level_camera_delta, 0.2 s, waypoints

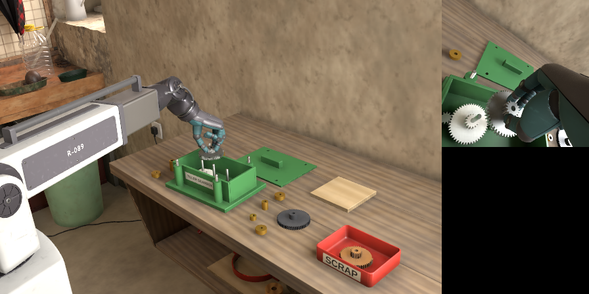R -77 614 1325, 0 100 1, 89 0 45, 13, tips 15 35 121, 24 64 123, 6 62 123, -8 29 64, -17 31 56. Base. Camera 743, -3 42 91, 100 7 0

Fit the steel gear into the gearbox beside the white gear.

R505513488499500500487t502521491i498488497m499488494r500500499l500500501 B500500500
